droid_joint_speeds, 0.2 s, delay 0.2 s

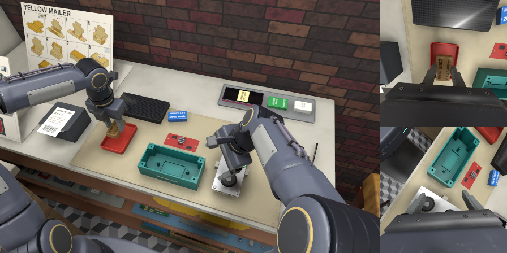R joints -10 21 0 101 6 58 54, 438 -91 898, -2 43 -90, 73 62 28, 92. L joints 37 26 49 96 -42 74 -153, 458 266 881, 1 0 -100, 5 -100 0, 37. Torso joints 386. Base. Camera 69 -184 1542, 56 25 -79, 37 -93 -4

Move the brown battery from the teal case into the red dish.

[-0.08, 0.07, 0.02, -0.13, -0.39, 0.13, -0.34, 0.16, -0.01, 0.00, 0.00, 0.00, 0.00, 0.00, 0.01, 1.00, 0.000, 0.000, 0.000, 0.00]
